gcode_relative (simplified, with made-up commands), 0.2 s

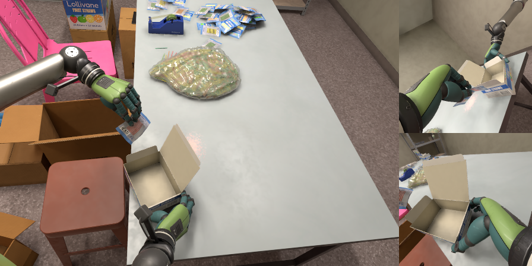R 384 -95 44, 38 64 -67, 83 -55 -6, 96, tips 16 -14 122, 21 110 121, 4 110 123, -12 106 122, -29 104 102. L 512 87 147, 1 -59 -81, 17 80 -58, 0, tips 15 -37 125, 22 -51 126, 4 -49 127, -13 -47 122, -27 -49 109. Camera 139 -235 735, 58 18 -79, 44 -89 12

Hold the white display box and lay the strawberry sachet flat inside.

T1 G91 G1 X0.0 Y0.0 Z0.0 A0.0 B0.0 C0.0 S94.8
T2 G91 G1 X-20.6 Y-21.7 Z12.7 A3.4 B-0.8 C-7.3 S0.0
